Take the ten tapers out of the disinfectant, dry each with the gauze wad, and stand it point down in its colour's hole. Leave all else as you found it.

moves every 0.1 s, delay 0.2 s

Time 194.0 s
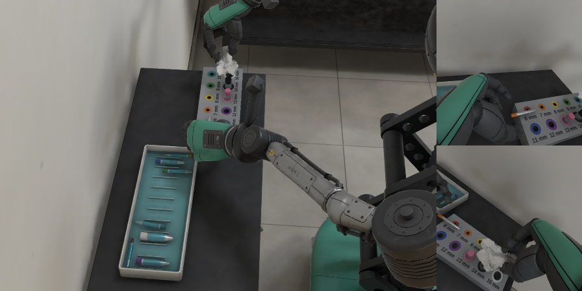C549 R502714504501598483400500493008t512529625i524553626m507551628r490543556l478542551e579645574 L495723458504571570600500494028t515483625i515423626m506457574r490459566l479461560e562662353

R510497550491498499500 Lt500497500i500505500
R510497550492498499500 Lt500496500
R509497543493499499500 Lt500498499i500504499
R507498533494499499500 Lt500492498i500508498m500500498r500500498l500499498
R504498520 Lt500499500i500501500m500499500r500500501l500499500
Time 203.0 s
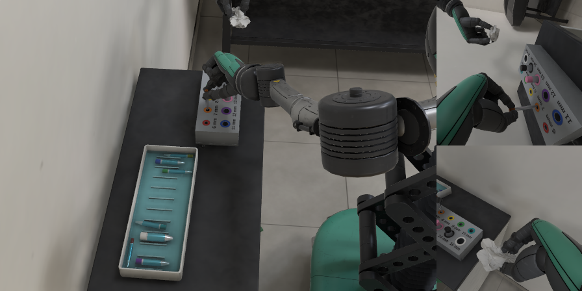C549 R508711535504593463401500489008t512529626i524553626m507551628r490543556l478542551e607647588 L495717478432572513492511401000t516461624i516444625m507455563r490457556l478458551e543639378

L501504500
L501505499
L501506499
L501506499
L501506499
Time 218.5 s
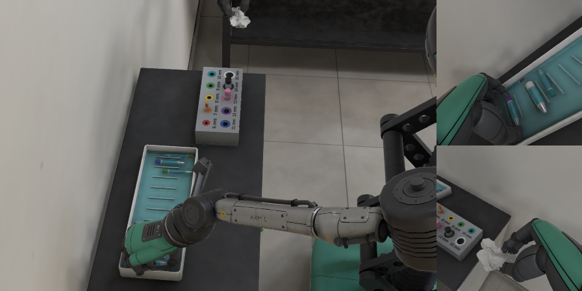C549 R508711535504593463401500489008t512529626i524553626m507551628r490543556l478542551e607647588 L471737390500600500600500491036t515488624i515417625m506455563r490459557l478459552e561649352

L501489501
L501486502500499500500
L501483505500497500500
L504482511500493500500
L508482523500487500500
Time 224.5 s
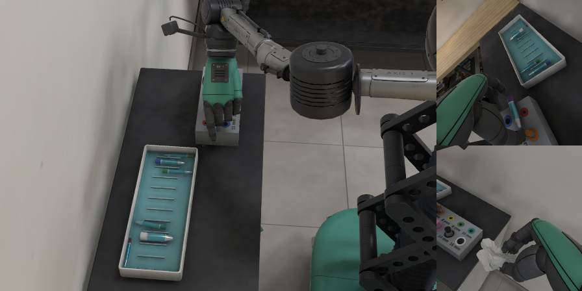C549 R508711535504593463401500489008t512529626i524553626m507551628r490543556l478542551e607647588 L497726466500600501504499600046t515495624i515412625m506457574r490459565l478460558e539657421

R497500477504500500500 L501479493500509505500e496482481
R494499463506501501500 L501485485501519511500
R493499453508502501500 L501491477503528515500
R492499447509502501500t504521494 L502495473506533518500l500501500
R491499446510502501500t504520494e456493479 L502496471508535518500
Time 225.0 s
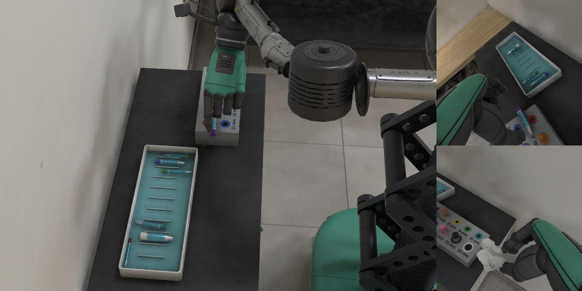C549 R507712525503595469400500490008t512529626i524553626m507551628r490543556l478542551e602646586 L497717463489599503522500597046t515495624i515412625m506457574r490459566l479460559e537650412

R492500446510502501500e453492473 L502497471511536517500e519486424
R492501446510502501500e453494468 L501499471513536515500e529491422
R492503446509502501500e453496462 L501502471514536514500e541500420
R492506448509502501500 L500507471516536512500e551509424
R492506451509502501500 L499509471518537510500
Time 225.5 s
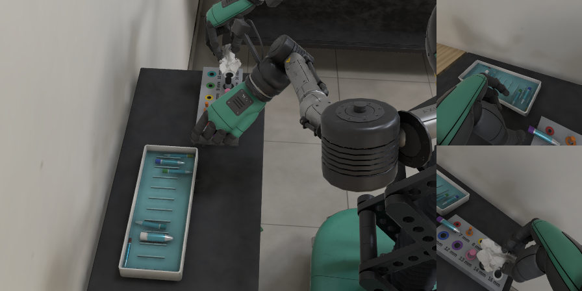C549 R502712498501599487400500494008t512529625i524553626m507551628r490543556l478542551e579643574 L497715449472590534576499565046t515495624i515412625m506457574r490459566l479461559e544642375

R494506459507501500500 L499510472517533507500e556519448
R496504471505501500500 L499508476514527505500
R498502484503501500500 L498505484510518503500
hold
R500500500 L499501499
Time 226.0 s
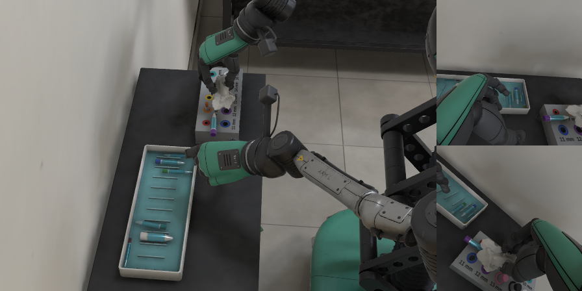C549 R500715477500600500400500496008t512529625i524553626m507551628r490543556l478542551e562643554 L497719438490572568599500514046t515495624i515412625m506457574r490459566l479461559e569649346

hold
hold
hold
R497500485
R493502472
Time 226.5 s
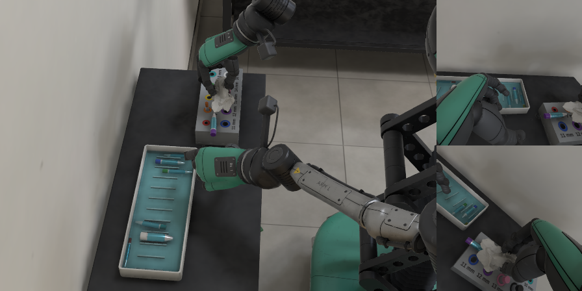C549 R499715477500600500400500497008t512529625i524553626m507551628r490543556l478542551e560643552 L497719437492571570599500511046t515495624i515412625m506457574r490459566l479461559e572650344

R493507470
R496512477500500501500
R498513485
R500512493
R500510499
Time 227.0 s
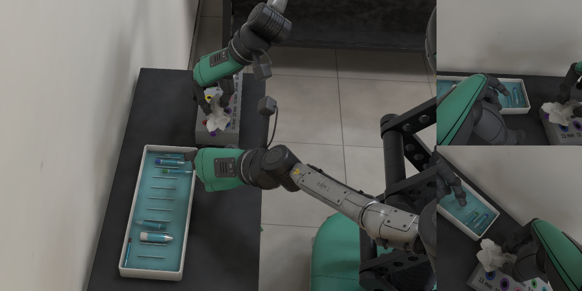C549 R497719465500600500400500496008t512529625i524553626m507551628r490543556l478542551e556645543 L497719437492571570599500511046t515495624i515412625m506457574r490459566l479461559e572650344

R501509501
R501507502
R502505502
R505503501
R507502500
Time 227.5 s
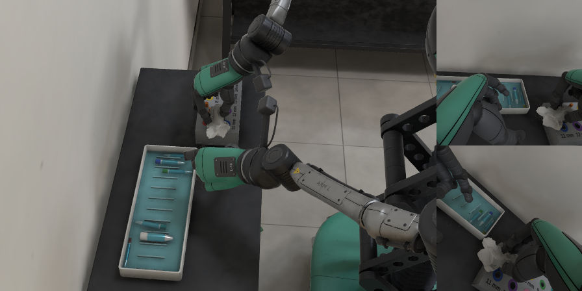C549 R497723465500600500400500497008t512529625i524553626m507551627r490543556l478542551e555648541 L497719437492571570599500511046t515495624i515412625m506457574r490459566l479461559e572650344

R508501499t505523493i498491496m498488493
R509500499t505526492i497489496m498487493
R509500499t506529490i497488495m497486492
R508500499t506531489i497487495m497485491
R508501499t506533487i496486493m501484490
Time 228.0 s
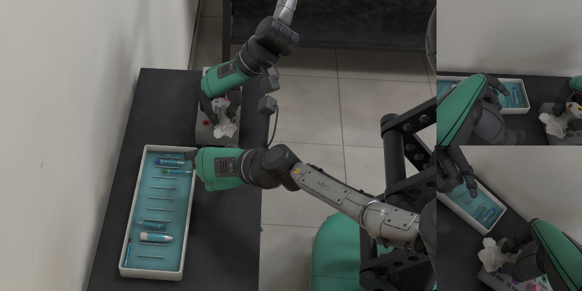C549 R501724465499600500400499497007t511529625i524553626m504550627r490543556l478542551e555648542 L497719437492571570599500511046t515495624i515412625m506457574r490459566l479461559e572650344

R508501499t507534487m499483490
R508500499t506527491i497490496m498486492
R507499500t506518495i500494498m499490495
R505496500t506517495i499494498
R503493500t506519495
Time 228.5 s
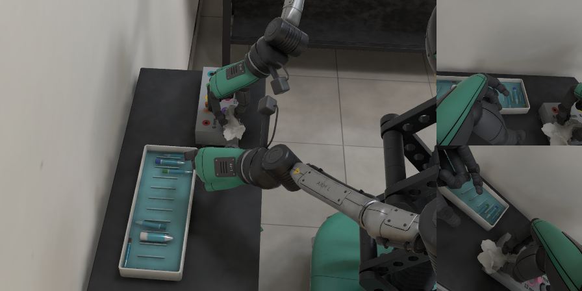C549 R505724464499600500400499497006t510530625i524552626m505550627r490543556l478542551e556648543 L497719437492571570599500511046t515495624i515412625m506457574r490459566l479461559e572650344

R501492500
R500492500
R500491502
R501489506
R501487514
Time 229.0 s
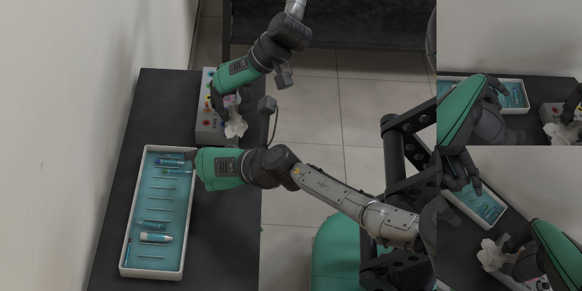C549 R506721464500600500400500497008t511528625i523553626m508551627r490543556l478542551e556647544 L497719437492571570599500511046t515495624i515412625m506457574r490459566l479461559e572650344

R501487522
R502492526
R502496526
R502499517
hold
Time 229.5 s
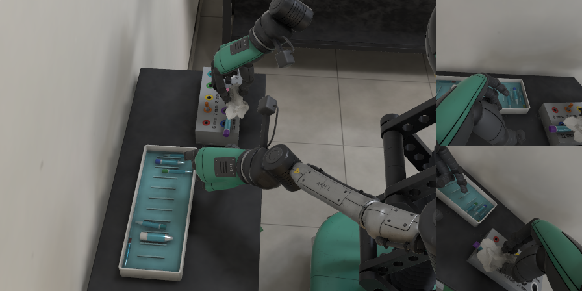C549 R507716474499600500400499497008t511528625i523553626m508551627r490543556l478542551e560643551 L497719437492571570599500511046t515495624i515412625m506457574r490459566l479461559e572650344

hold
hold
hold
R496500486 Lt500497500i500503500
R493501473 Lt500492500i500509500
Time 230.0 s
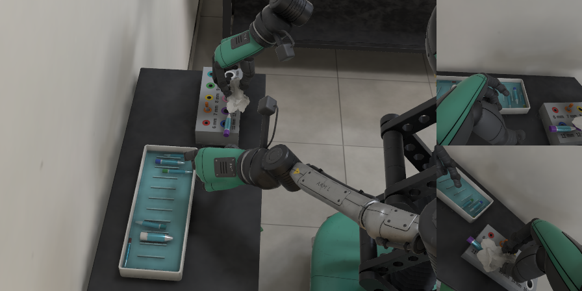C549 R507716476500600500400500496008t511528625i523553626m508551627r490543556l478542551e562643555 L497719437492571570599500511046t515495624i515412625m506457574r490459566l479461559e572650344

R494506469 Lt500488500i500512500
R496512476501500499500 Lt500489500i500512500
R498513486 Lt500490500i500512500
R500512493 Lt500491500i500505500
R500510498 Lt500497500i500505500
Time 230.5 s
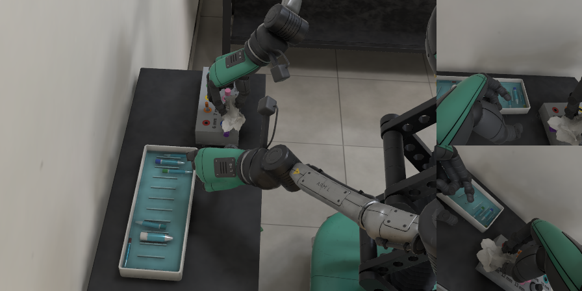C549 R504719465501600501400501496008t511528625i523553626m508551627r490543556l478542551e557645545 L497719437492571570599500511027t515483624i515425625m506457574r490459566l479461559e572650344

R500509501 Lt501499499i501505499r500500499
R500507502 Lt501500500i500502500
R499506503 Lt500499500i500501500
R496503502 Lt500494499i500505499m500500499r500500499l500499499
R493501501 Lt500501500i499500500m500500501r500500501l500500501
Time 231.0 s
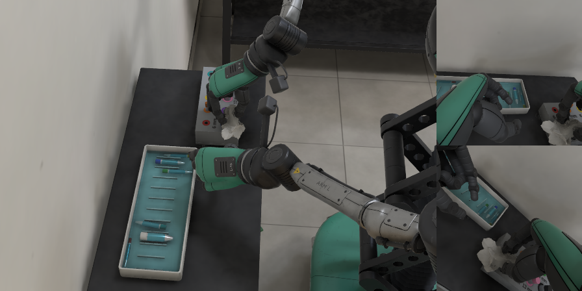C549 R504723464501600501400501496008t511528625i523553626m508551627r490543556l478542551e556648543 L497719437492571570599500511018t515477624i515432625m506457574r490459566l479461559e572650344

R492501500t505523493i498491496m497488493 Lt500497500i500504500m500499500r500501500l501500500
R492501500t505521494i498492497m497489494 Lt500500501i500498501m500500501r500500501l500500501
R492500500t505522494 Lt500497500i501502500r500500499
R492499500t505525493i498491497m497488494 Lt500501500i500498500r499500500
R495496500t505527491i498488495m498487492 Lt500501500r500501500
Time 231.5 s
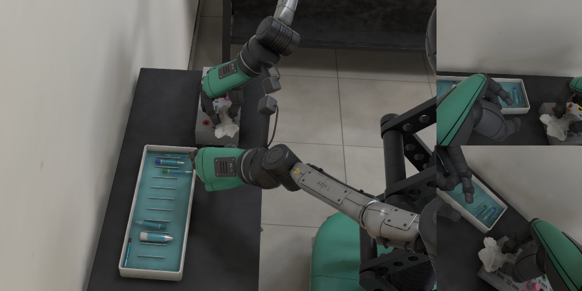C549 R501724465501600500400501496008t512528625i523553626m508550627r490543556l478542551e555648542 L497719437492571570599500511014t515474624i515434625m506457574r490460566l479461560e572650344

R498494500t504520495i499492497m498490495 Lr500500501
R500492500
R500492500
R500492502
R501491505 L501500501500501500500
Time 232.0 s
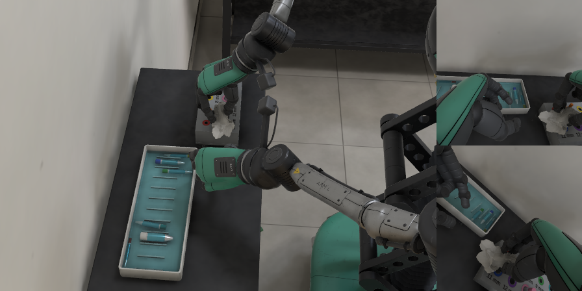C549 R499722465501600500400501496008t511529625i525553626m507551627r490543556l478542551e555648542 L497719437492571570599500511015t515475624i515432625m506457574r490460567l478461560e572650344

R501488512499500500500 L501501509500503500500
R502485520498500500500 L502502520500506500500
R504486532495499500500 L504503533500509500500
R506489542493499500500 L505505540500511500500
R507492549493499500500t505521494i497492497m498488494e532495547 L504507539500511500500
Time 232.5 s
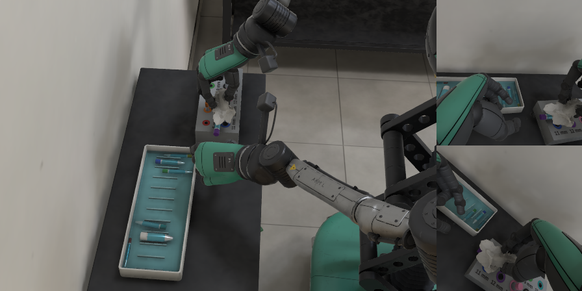C549 R500716471500600499400500496008t511529625i525553626m508551628r490543556l478542551e558645547 L498720442496571571600500505015t515475624i515432625m506457574r490460567l478461560e569650346

R507492551492499499500t505520494m498489494e537495546 L504508532500510500500
R507493551492498499500 L503507522500507500500
R508495551492498499500i498492497 L502506514500504500500
R507495551492498499500 L501501507
R507498551492499499500
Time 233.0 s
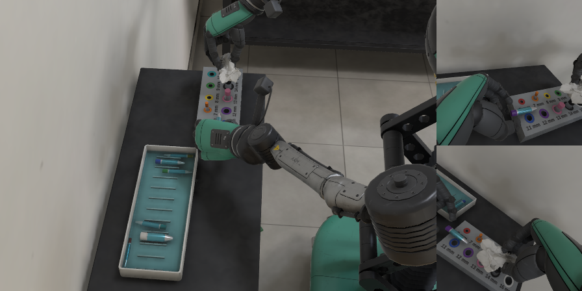C549 R503712495501599485400500494008t511529625i524553626m508551628r490543556l478542551e574643570 L500724458509571570599500488015t515475624i515432625m506457574r490460567l478461560e558651355

R507500552492499499500
R508502552492499499500
R507502551492498499500
R507502547493498500500
R505501537495499500500
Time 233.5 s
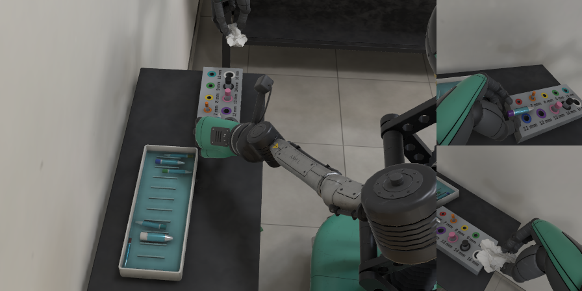C549 R507711521503595470400500491008t511529625i524553626m508551628r490543556l478542551e596645584 L501724459509571570599500488015t515475624i515432625m506457574r490460567l478461560e557652356

R504501526496499499500 L500500500
R502500513
R500500504500500500500
hold
hold
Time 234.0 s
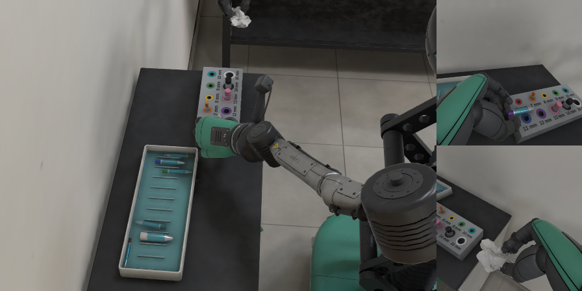C549 R509711535504593462401500489008t511529625i524553626m508551628r490543556l478542551e607648588 L501724459509571570599500488015t515475624i515432625m506457574r490460567l478461560e557652356

R500500492501500500500e495495499 L500495490500497500500
R499500483503500500500 L499491477500494500500
R496499469505501501500 L497489462500490500500e524493478
R495499458507501501500 L497489453500487500500e530492475
R494499450509501501500 L497493457500488500500
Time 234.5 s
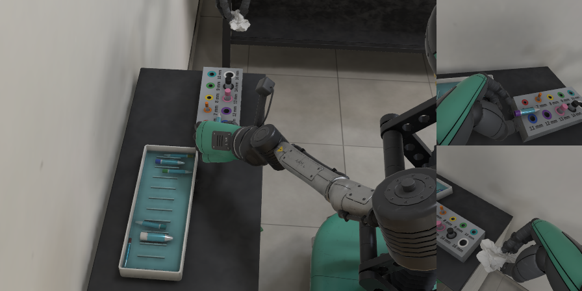C549 R508712531504594466401500490008t511529625i524553626m508551628r490543556l478542551e605646587 L500722453505571570600500493015t515475624i515432625m506457574r490460567l478461560e560651353

R494501447510502500500 L498498468500491500500
R493500446510502501500 L499500483
R493501446509502501500
R493502446509502501500 L500500500500500500500
R493503447509502501500
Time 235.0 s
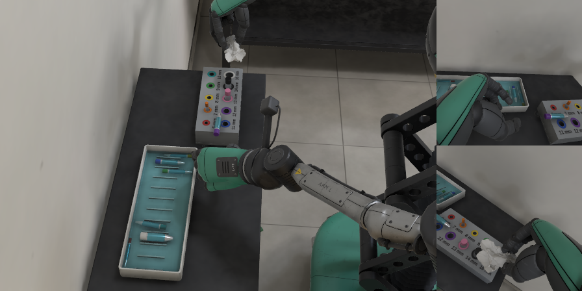C549 R505712506502598481400500493008t511529625i524553626m508551628r490543556l478542551e587643580 L498719437493571570600500509015t515475624i515432625m506457574r490460567l478461560e572650344

R494505449509502501500
R495506454509502500500e463497456
R496505465507501500500
R497503477504501500500
R499502489
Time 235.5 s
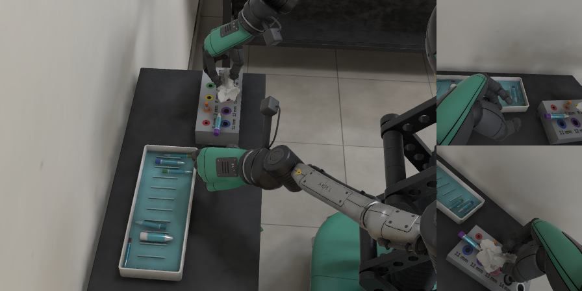C549 R502715481501600498400501496008t511529625i524553626m508551628r490543556l478542551e565643560 L498719437493571570600500509015t515475624i515432625m506457574r490460567l478461560e572650344

hold
hold
hold
R498500486
R495502472501499501500
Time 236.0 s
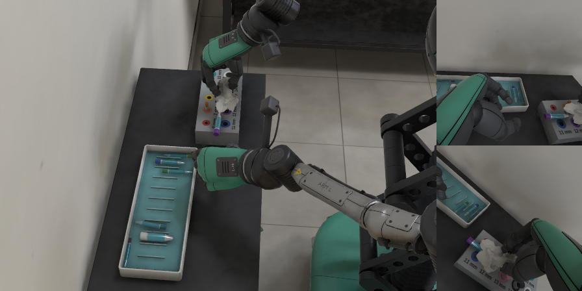C549 R501716477501600500400501497008t511529625i524553626m508551628r490543556l478542551e561643553 L498719437493571570600500509015t515475624i515432625m506457574r490460567l478461560e572650344

R495507469
R497512476
R499513486
R500512494
R500510499
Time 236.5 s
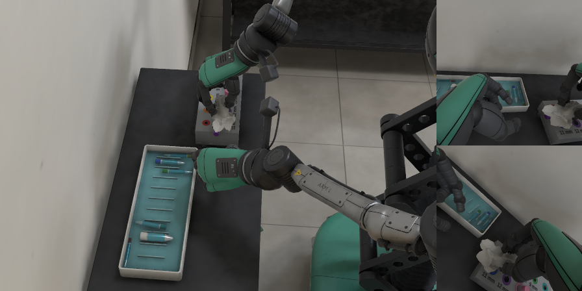C549 R500719465500600501400500496008t511529625i524553626m508551628r490543556l478542551e556645544 L498719437493571570600500509015t515475624i515432625m506457574r490460567l478461560e572650344

R500508501
R499507502
R498506502
R496504502
R494502501t505521494m497489494
